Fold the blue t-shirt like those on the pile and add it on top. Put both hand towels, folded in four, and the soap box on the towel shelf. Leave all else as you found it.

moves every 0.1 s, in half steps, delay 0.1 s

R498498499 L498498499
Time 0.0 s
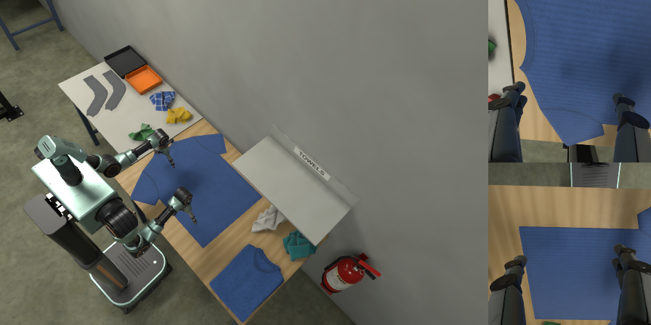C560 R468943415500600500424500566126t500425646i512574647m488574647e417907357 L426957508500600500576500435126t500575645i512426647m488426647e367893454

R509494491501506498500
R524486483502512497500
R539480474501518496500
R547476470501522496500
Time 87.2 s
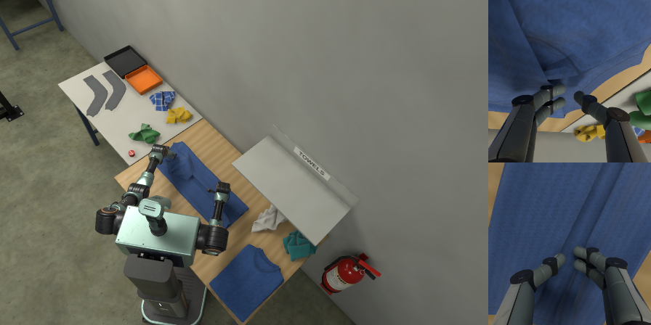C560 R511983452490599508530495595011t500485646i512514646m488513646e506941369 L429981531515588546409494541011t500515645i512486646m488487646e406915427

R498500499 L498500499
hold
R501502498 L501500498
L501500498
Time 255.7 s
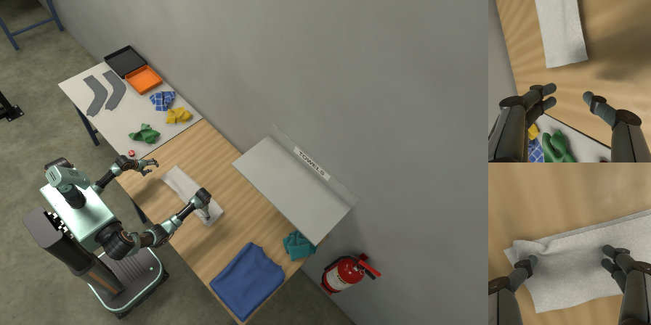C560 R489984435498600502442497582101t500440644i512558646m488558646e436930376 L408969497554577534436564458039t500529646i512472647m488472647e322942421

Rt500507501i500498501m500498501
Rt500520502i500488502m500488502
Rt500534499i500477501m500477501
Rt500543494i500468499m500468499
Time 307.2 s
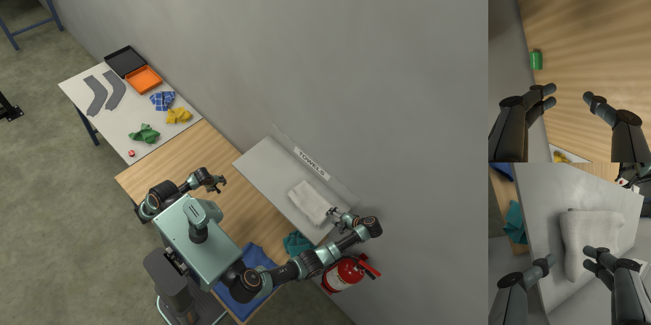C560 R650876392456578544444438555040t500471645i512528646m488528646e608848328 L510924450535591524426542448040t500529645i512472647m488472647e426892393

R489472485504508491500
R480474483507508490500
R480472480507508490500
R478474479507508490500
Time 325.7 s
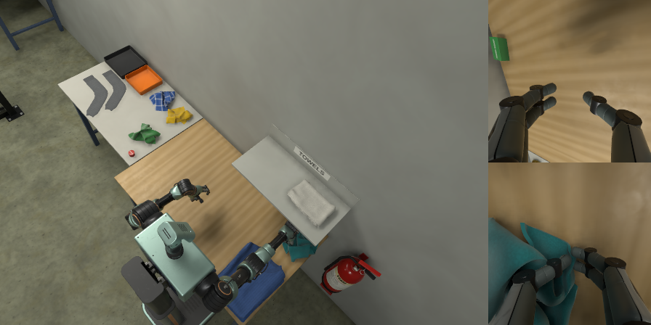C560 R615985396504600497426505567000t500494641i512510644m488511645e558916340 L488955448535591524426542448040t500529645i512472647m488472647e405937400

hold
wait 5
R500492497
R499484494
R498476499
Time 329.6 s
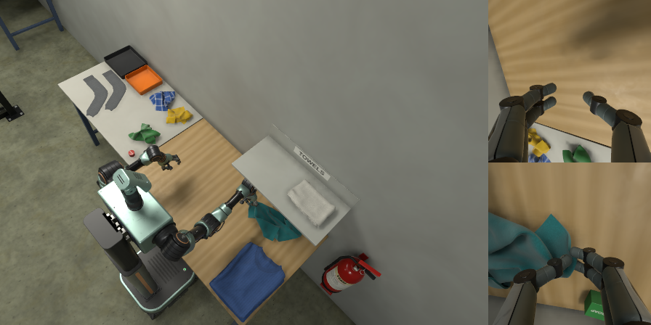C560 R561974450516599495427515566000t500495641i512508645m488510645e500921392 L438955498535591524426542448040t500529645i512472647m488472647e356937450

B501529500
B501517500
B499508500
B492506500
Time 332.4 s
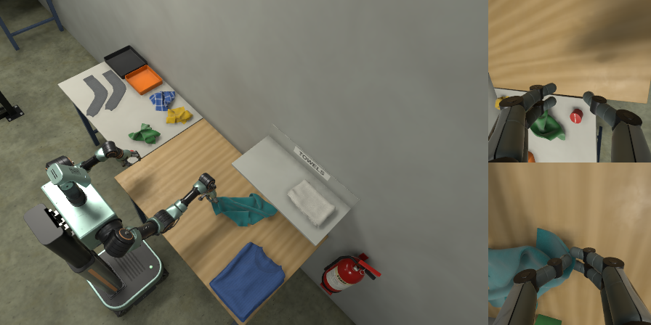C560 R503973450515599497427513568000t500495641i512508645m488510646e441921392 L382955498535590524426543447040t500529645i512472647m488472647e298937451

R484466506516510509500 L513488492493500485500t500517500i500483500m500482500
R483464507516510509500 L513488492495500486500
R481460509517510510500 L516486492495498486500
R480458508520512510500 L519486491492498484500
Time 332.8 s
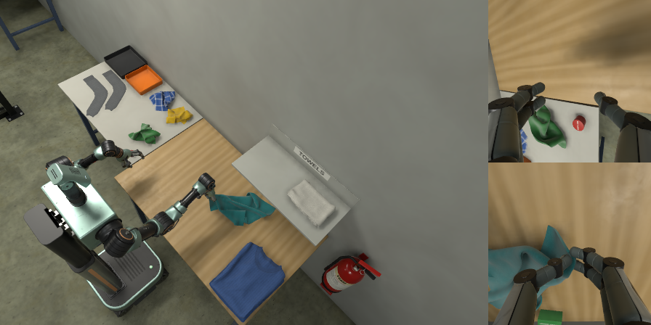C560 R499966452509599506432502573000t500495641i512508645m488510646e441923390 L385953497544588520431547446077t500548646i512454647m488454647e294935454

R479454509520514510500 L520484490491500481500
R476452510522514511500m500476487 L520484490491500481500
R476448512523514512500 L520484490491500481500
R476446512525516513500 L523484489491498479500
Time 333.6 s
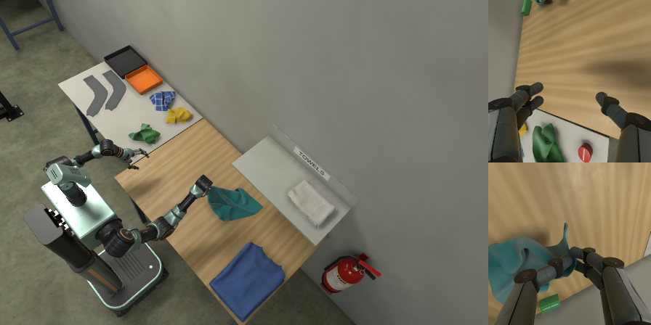C560 R489945458497593538451466580000t500496641i512508644m488510646e441927385 L395946493566574511446557438079t500549645i512453647m488452647e287929459

R473438513519516514500 L525482489489498477500
R476440512519516514500 L525480489489498477500
R478442514518514513500 L527480487491500479500
R476442512519514511500 L524482488491500479500
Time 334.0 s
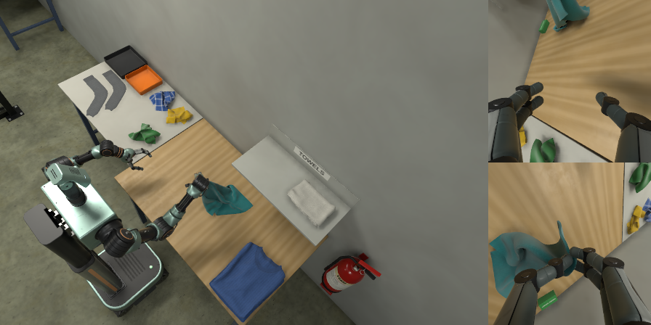C560 R484933462494586551465450579000t500496641i512508644m488510646e441927385 L401942491577563506457560433079t500549645i512453647m488452647e285929458

R477444511517514510500 L521484488491500479500
R479448509516512512500 L520486490491498481500
R481452509515512511500 L520486490493498483500
R484456508514512508500 L520486490493500483500
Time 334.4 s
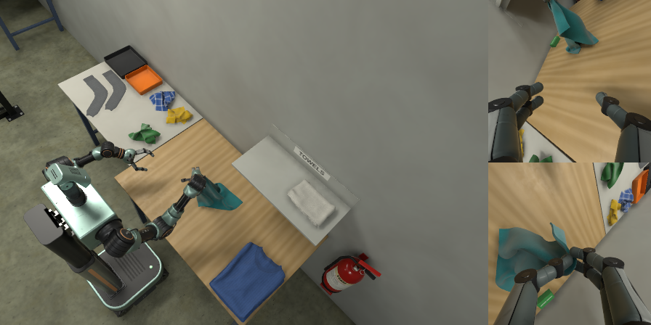C560 R479921465492578562477438575000t500496641i512508644m488510646e440927386 L406939489586551503466561429079t500549645i512453647m488452647e287931455

R485458507514510508500m500476487 L517486490493500485500
R485460507513508509500 L516488492494500488500
R486464505511508508500i500480489 L515488493494500488500
R486466505510508507500 L513488492495500486500
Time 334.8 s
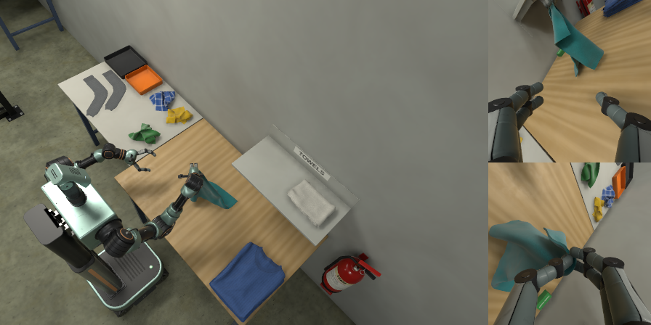C560 R476912467493572569487430571000t500496641i512508644m488509646e439926387 L410936488591541501473561426079t500549645i512453647m488452647e290934451

R489470505508508506500 L510490493495498489500
R493480503508504503500 L506494495497500493500
R497492498 L502496497500500497500
R500498497500500500500
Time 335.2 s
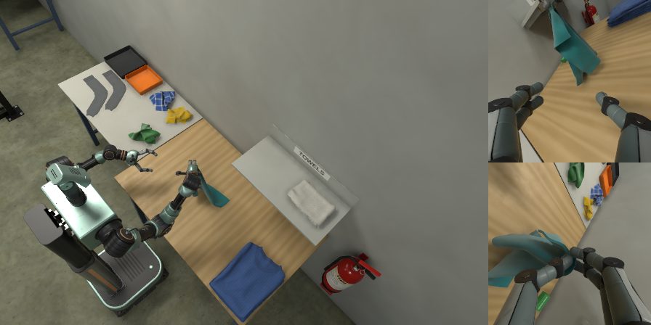C560 R473906468493567574494426566000t500496641i512508644m488509646e438926388 L413934487594534500478560423079t500549645i512453647m488452647e292935448

R500498497
hold
hold
hold
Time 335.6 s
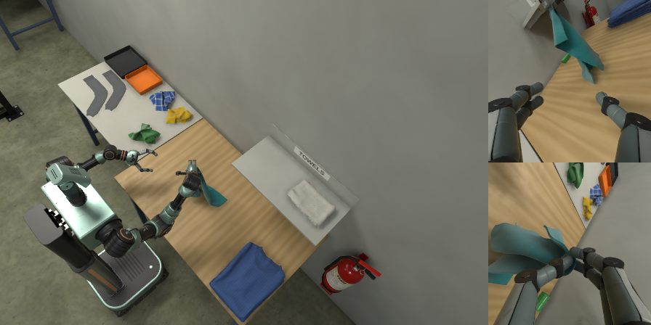C560 R473906468493567574494426567000t500496641i512508644m488509646e438926388 L413934487594534500478561423079t500549645i512453647m488452647e292936448

hold
L498498496
hold
L500498497
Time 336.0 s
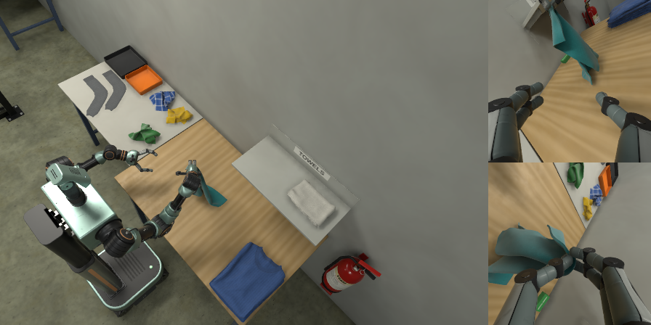C560 R473906468493567574494426567000t500496641i512508644m488509646e438926388 L413934486594534500478561423079t500549645i512453647m488452647e292936448

hold
hold
hold
hold
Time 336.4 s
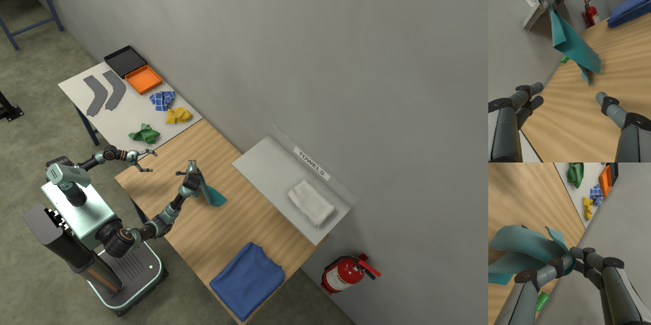C560 R473906468493567574494426567000t500496641i512508644m488509646e438926388 L413934486594534500478561424079t500549645i512453647m488452647e292936447

hold
hold
hold
hold
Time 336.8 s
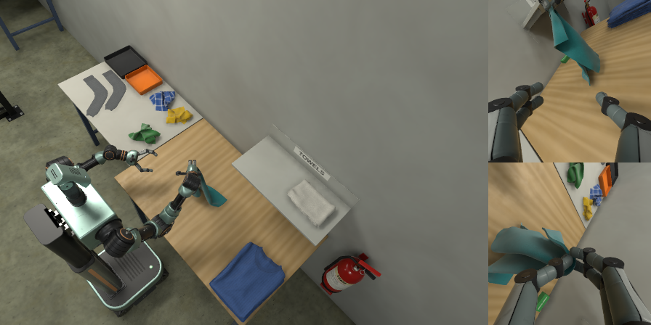C560 R473906468493567574494426567000t500496641i512508644m488509646e438926388 L413934486594534500478561423079t500549645i512453647m488452647e292936447

hold
hold
hold
hold
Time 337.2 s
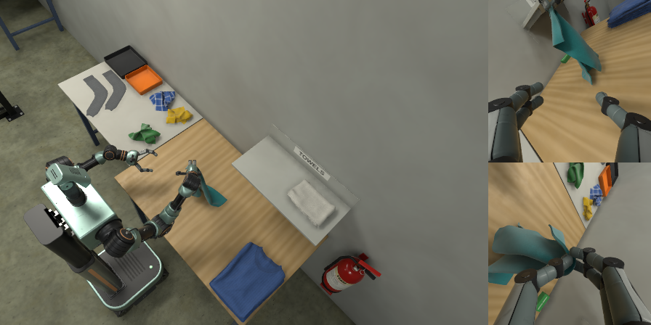C560 R473906468493567574494426567000t500496641i512508644m488509646e438926388 L413934486594534500478561423079t500549645i512453647m488452647e292936447

hold
hold
hold
hold
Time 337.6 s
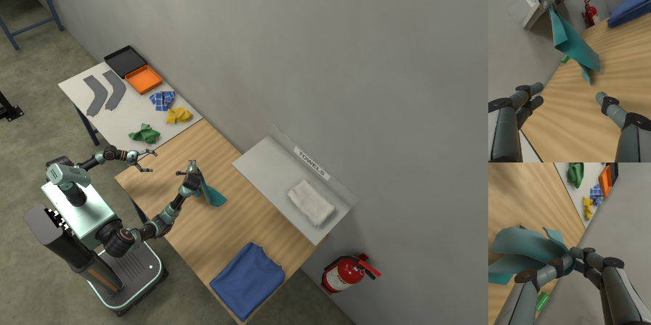C560 R473906468493567574494426567000t500496641i512508644m488509646e438926388 L413934486594534500478561423079t500549645i512453647m488452647e292936447

hold
hold
hold
hold
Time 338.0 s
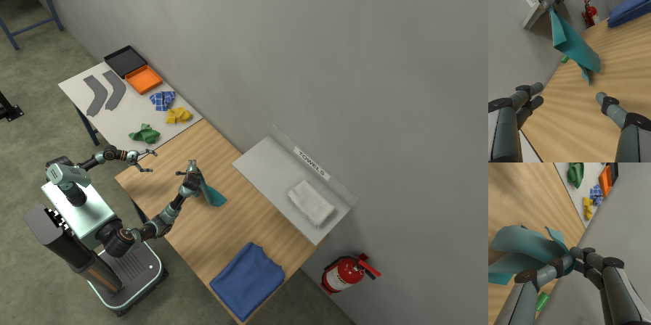C560 R473906468493567574494426567000t500496641i512508644m488509646e438926388 L413934486594534500478561423079t500549645i512453647m488452647e292936447

hold
hold
hold
hold
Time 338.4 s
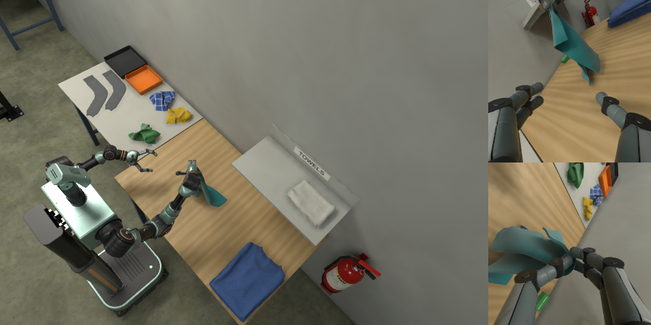C560 R473906468493567574494426567000t500496641i512508644m488509646e438926388 L413934486594534500478561423079t500549645i512453647m488452647e292936447

hold
hold
hold
hold
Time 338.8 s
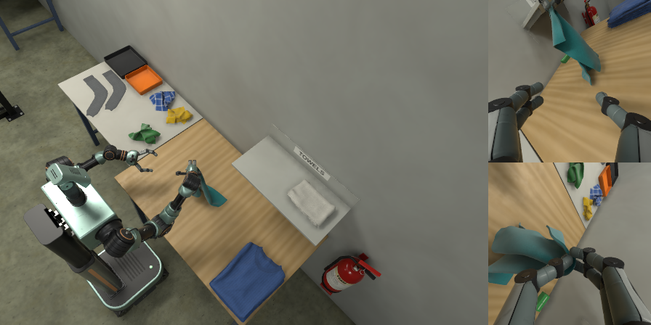C560 R473906468493567574494426567000t500496641i512508644m488509646e438926388 L413934486594534500478561423079t500549645i512453647m488452647e292936447

hold
R500490497503500500500 L504504495494500498500t500495500i500504500m500505500
R498482499 L509508494488498499500
R498476499504502501500 L514510495484498498500t500499500i500500499m500501500
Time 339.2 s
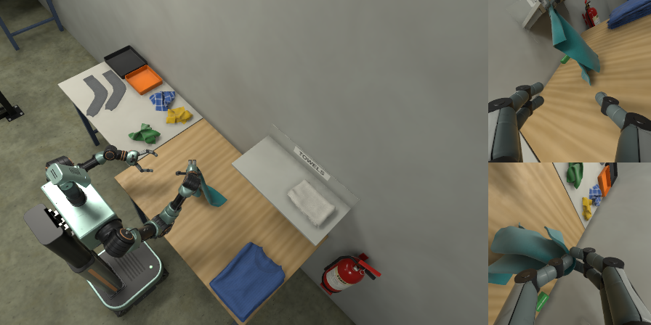C560 R473905468493566575494425566000t500496641i512508644m488509646e438926388 L413935486594534500479559422076t500547645i512454647m488454647e292936447

R500472500506502502500 L514512495484498498500t500491500i500506500m500506500
R501470498507500500500 L515516493481498499500t500502500i500501500m500501500
R500466497507500500500 L517516493480498498500t500488499i500512499m500512499
R498464499507500500500 L520516492478498496500t500502500i500499500m500499500
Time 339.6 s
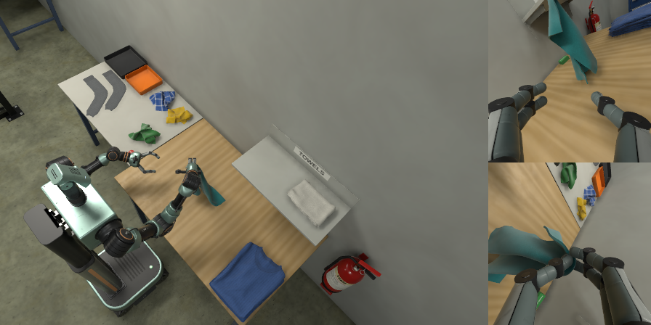C560 R474900469493563577494422563000t500496641i512508644m488509646e440924389 L417938485595532497481548414068t500543646i512458647m488458647e298939443

R497462500507500500500 L520518492475498497500t500502500i500498500m500498500
R500460500507500500500 L520520492472498497500
R500460500510500500500 L520522492472496497500
R500460500510500500500 L522522494474496496500
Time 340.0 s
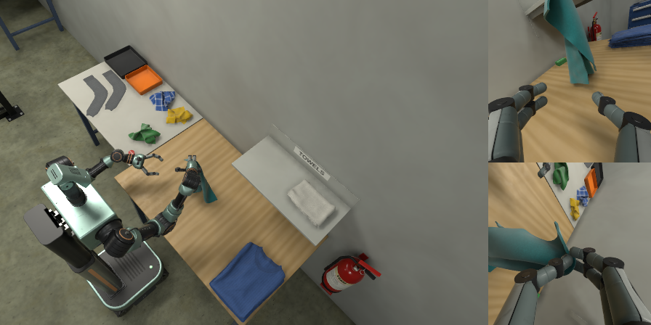C560 R474892469493559580495419559000t500496641i512508644m488509646e443922390 L422942484596529493483532407068t500543646i512458646m488458647e304942439

R500460500509500501500 L521520491475498497500
R498462499507500500500 L520518492477498498500
R498466499507500500500 L516516494477498498500
R497468500507500500500 L515514496480498498500
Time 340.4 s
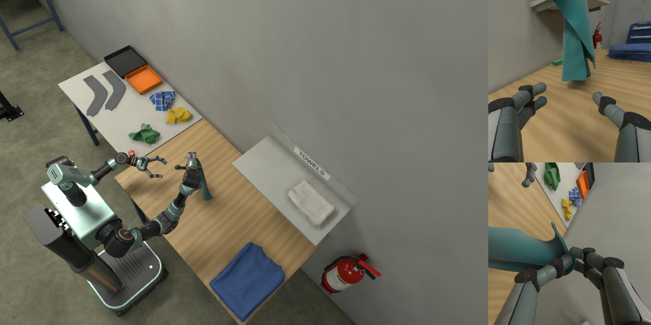C560 R474884470493554584495416554000t500496641i512508644m488509646e446919391 L426947483596524490486514402069t500544646i512457646m488457647e311943436

R497472500507500500500 L514514495482498497500
R498476499 L512512494484498498500
R500478497504500501500 L511510495487498498500
R498486499 L505504496
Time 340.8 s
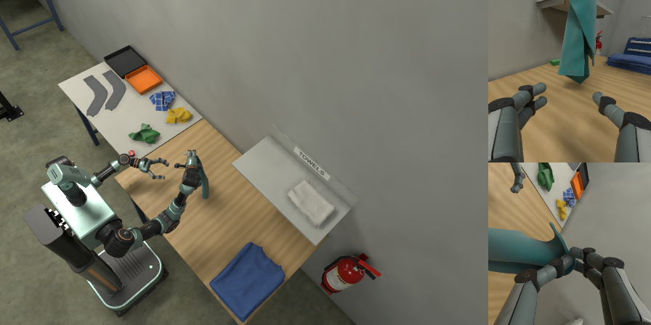C560 R474879470493551586495414551000t500496641i512508644m488509646e448917392 L429950482597521488487502401069t500544646i512457646m488457647e315944435

R498494499
hold
hold
hold
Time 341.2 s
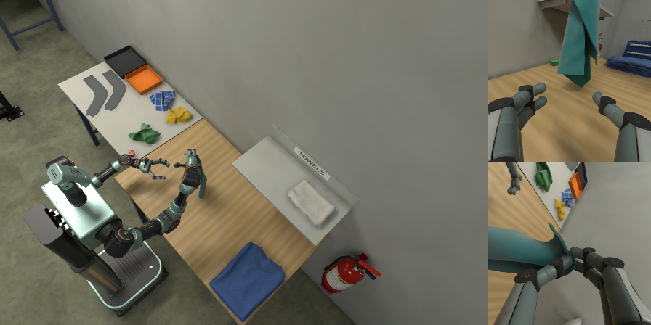C560 R474878470493550586496413550000t500496641i512508644m488509646e449917392 L430950482597520488488500401069t500544646i512457646m488457647e315944434

hold
hold
hold
hold
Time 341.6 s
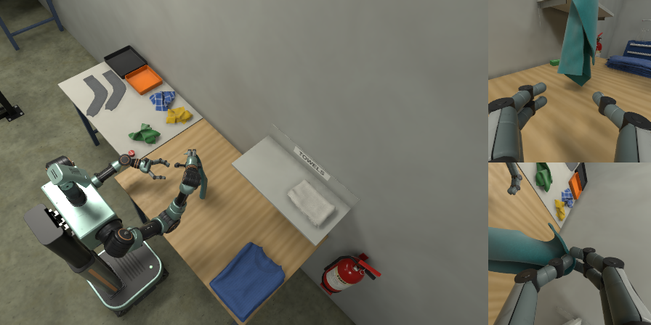C560 R474878470493550586496413550000t500496641i512508644m488509646e449917392 L430950482597520488488500401069t500544646i512457646m488457647e315944434

hold
hold
hold
hold
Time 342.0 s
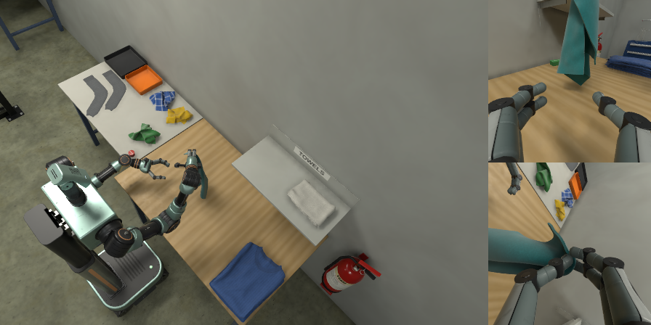C560 R474878470493550586496413550000t500496641i512508644m488509646e449917392 L430950482597520488488500401069t500544646i512457646m488457647e315944434

hold
hold
hold
hold
hold
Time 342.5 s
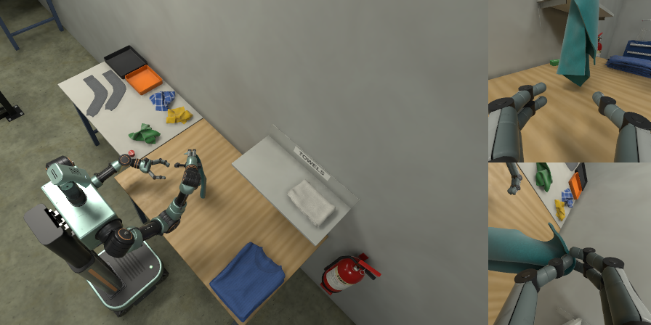C560 R474878470493550586496413550000t500496641i512508644m488509646e449917392 L430950482597520488488500401069t500544646i512457646m488457647e315944434

hold
hold
hold
hold
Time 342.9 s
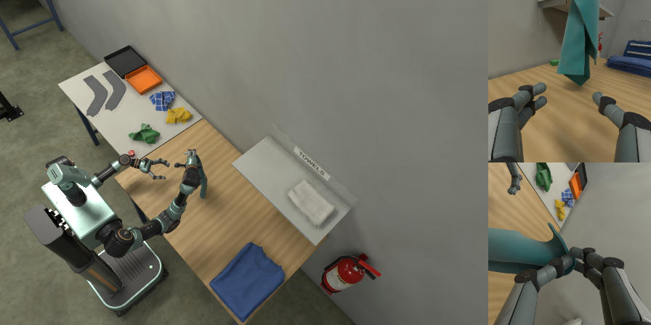C560 R474878470493550586496413550000t500496641i512508644m488509646e449917392 L430950482597520488488500401069t500544646i512457646m488457647e315944434

hold
hold
hold
hold
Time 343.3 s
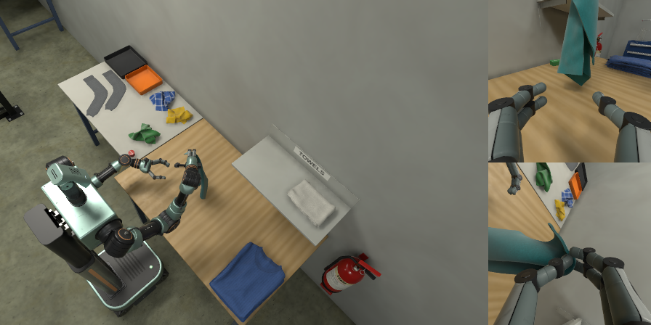C560 R474878470493550586496413550000t500496641i512508644m488509646e449917392 L430950482597520488488500401069t500544646i512457646m488457647e315944434

hold
hold
hold
hold
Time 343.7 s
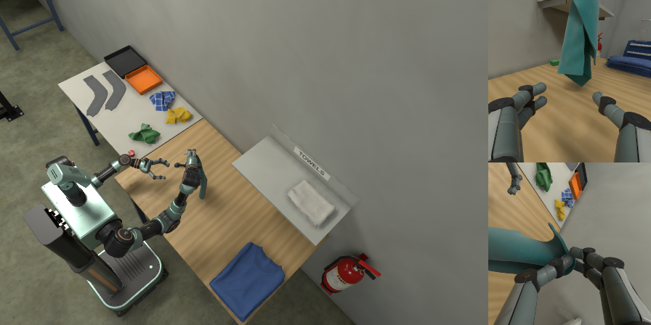C560 R474878470493550586496413550000t500496641i512508644m488509646e449917392 L430950482597520488488500401069t500544646i512457646m488457647e315944434

hold
hold
hold
hold
hold
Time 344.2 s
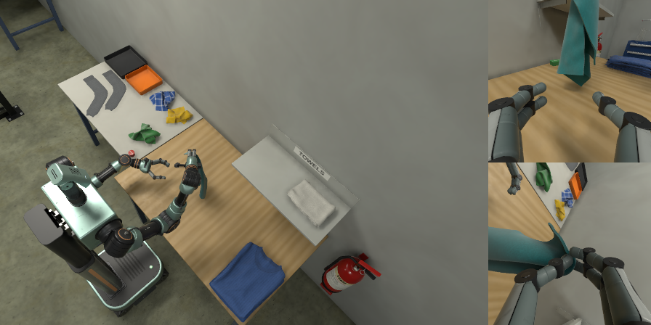C560 R474878470493550586496413550000t500496641i512508644m488509646e449917392 L430950482597520488488500401069t500544646i512457646m488457647e315944434

hold
hold
hold
hold
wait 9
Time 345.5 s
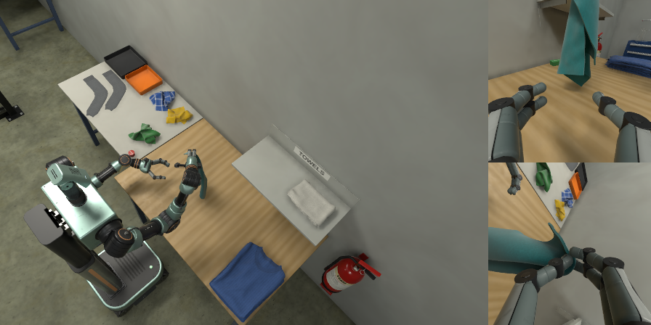C560 R474878470493550586496413550000t500496641i512508644m488509646e449917392 L430950482597520488488500401069t500544646i512457646m488457647e315944434

hold
hold
hold
L498496499507500497500t500496500i500504500m500504500
L500492500513502492500t500495500i500505500m500505500
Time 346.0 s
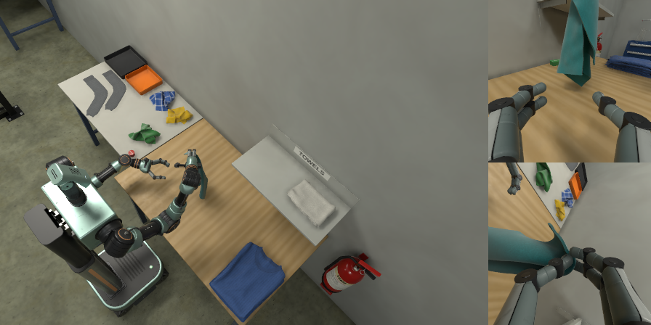C560 R474878470493550586496413550000t500496641i512508644m488509646e449917392 L430950482597520488488500401069t500544646i512457646m488457647e315944434

L501488498517504490500t500495500i500505500m500505500
L500488497517504490500t500495500i500505500m500505500
L498486499520504490500t500491499i500507500m500507500
L500484500521504488500t500498500i500502500m500502500
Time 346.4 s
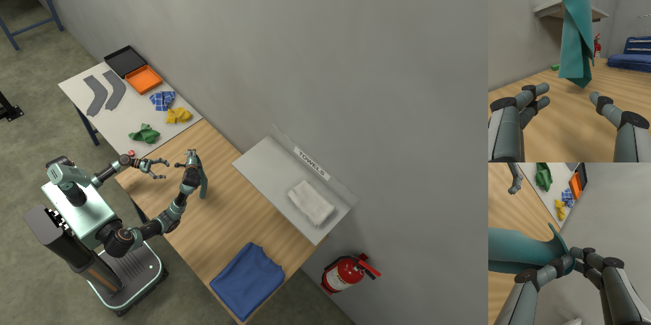C560 R474878470493550586496413550000t500496641i512508644m488509646e449917392 L430949482598516488486512402059t500539646i512462646m488462647e315944434

L503480500522504486500
L503478500523504485500i500499500
L504476501526504484500
L504472501529504484500
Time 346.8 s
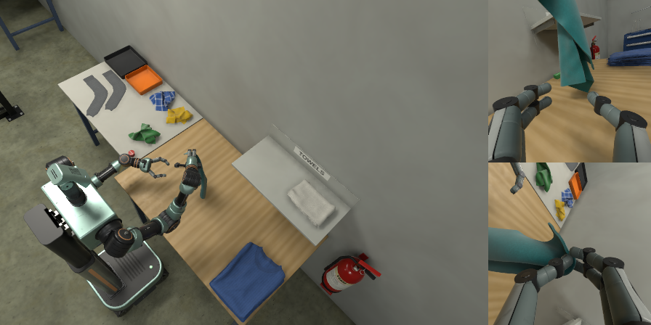C560 R474878470493550586496413550000t500496641i512508644m488509646e449917392 L431945482599509487485529405054t500536645i512465646m488465647e315944435

L507470500530504482500
L507468500531506481500
L509464501533506482500
L510460503533506482500
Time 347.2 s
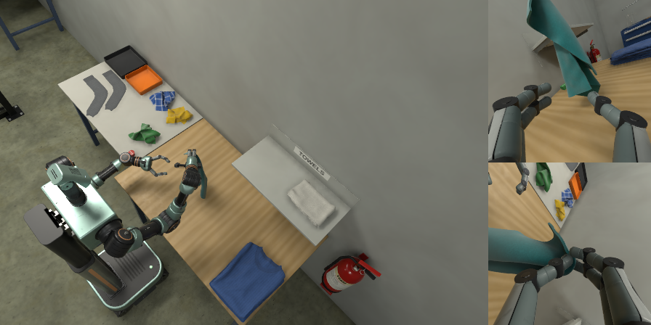C560 R474878470493550586496413550000t500496641i512508644m488509646e449917392 L432939483599500485487551415054t500536646i512465646m488465647e317944437

L510458503534506480500
L512458504534506480500
L513460502531506481500
L514458501530506482500
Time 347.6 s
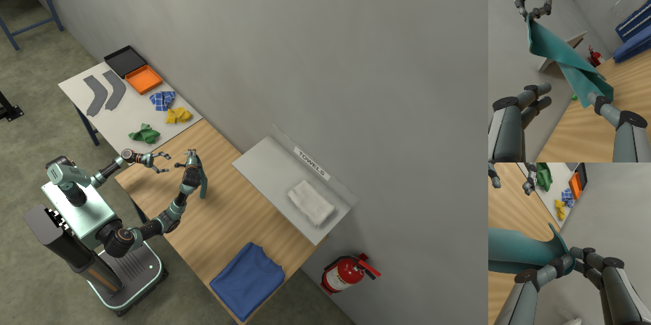C560 R474878470493550586496413550000t500496641i512508644m488509646e449917392 L435930484597491479492572431054t500536646i512465646m488465647e321944441

L517458500521506481500
L522458501512504479500
L527458500507504480500
L533458499506504482500
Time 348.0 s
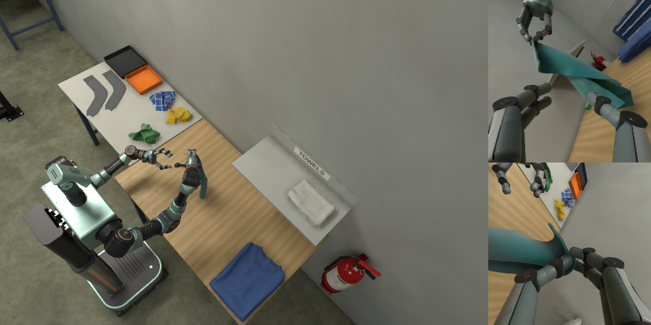C560 R474878470493550586496413550000t500496641i512508644m488509646e449917392 L439922484595481474501583444054t500536646i512465646m488465647e327943444

L535458496504504481500
L537460497503502482500
L535460496503502485500
L534462497505504486500
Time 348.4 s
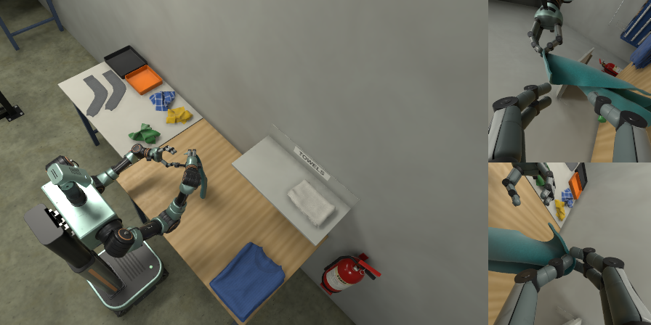C560 R474878470493550586496413550000t500496641i512508644m488509646e449917392 L446913484591470470511584447054t500536646i512465646m488465647e337942446

L531464498503504485500
L528468498502502487500
L517480497
hold
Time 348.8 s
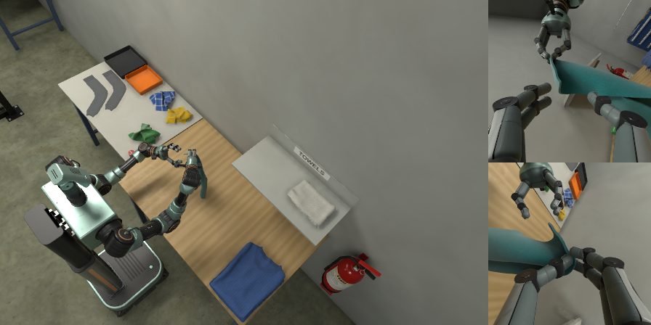C560 R474878470493550586496413550000t500496641i512508644m488509646e449917392 L453906484586462467518584449054t500536646i512465646m488465647e347940448

hold
hold
hold
hold
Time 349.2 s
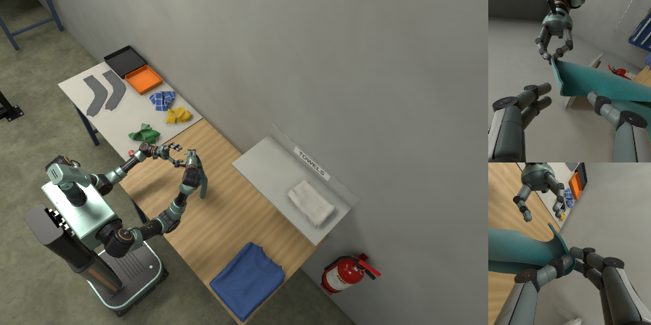C560 R474878470493550586496413550000t500496641i512508644m488509646e449917392 L454905484586461467518584449054t500536646i512465646m488465647e348939448

hold
L498500499
hold
hold
L498496499
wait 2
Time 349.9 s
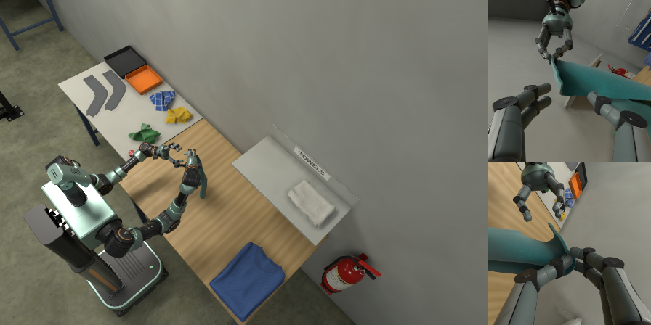C560 R474878470493550586496413550000t500496641i512508644m488509646e449917392 L454905484586461467518584449054t500536646i512465646m488465647e348939448

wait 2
Lt500499500i500501500m500501500
L501494498t500497500i500502500m500502500
L507488497t500485497i500511498m500511498
L511482495t500497500i500502500m500502500
L514480495t500485496i500512498m500512498
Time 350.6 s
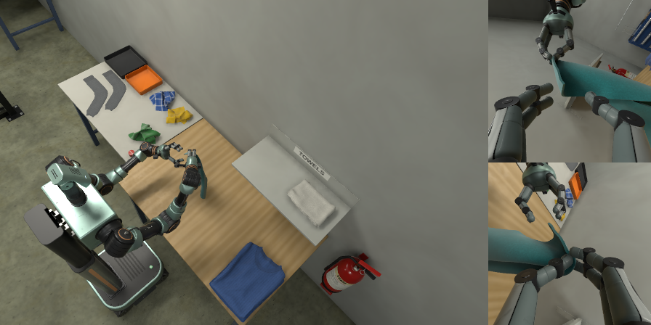C560 R474878470493550586496413550000t500496641i512508644m488509646e449917392 L455904484586461467518584449041t500529644i512470646m488470646e348939448

L516478494t500504501i500499501m500499501
L518476496t500500501i500502501m500502501
L518474496501500498500t500501502i500500501m500500501
L516476494t500491499i500506499m500506499
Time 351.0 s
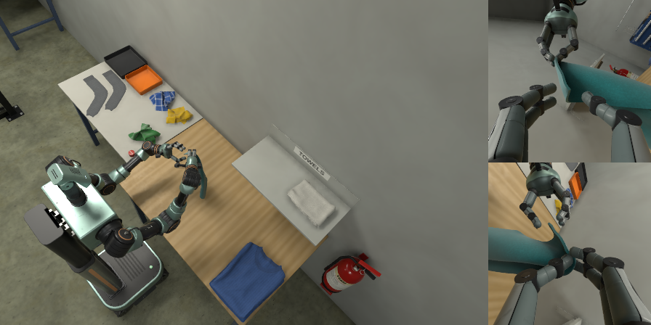C560 R474878470493550586496413550000t500496641i512508644m488509646e449917392 L459899484586461467519584449038t500528645i512472646m488472647e352938448

L516478494t500497499i500503499m500503499
L515480496t500502500i500500501m500500501
L512482497i500498501m500498501
L510486497t500504501
